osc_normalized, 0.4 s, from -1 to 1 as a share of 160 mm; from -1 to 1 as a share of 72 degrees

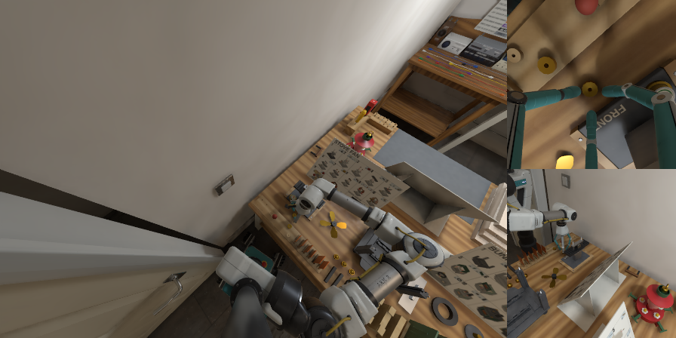R 409 -53 39, 1 -1 -100, 100 10 1, 35, tips 0 -24 199, 20 12 199, -21 12 199. Base. Camera 85 29 1023, 39 26 -88, 54 -84 0

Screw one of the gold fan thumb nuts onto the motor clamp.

[-0.009, 0.007, 0.000, 0.000, 0.000, 0.000, 0.66, 0.000, 0.002, 0.001, -0.010, -0.002, 0.001, 0.012, -0.005, 0.001, 0.000, 0.000, 0.000]
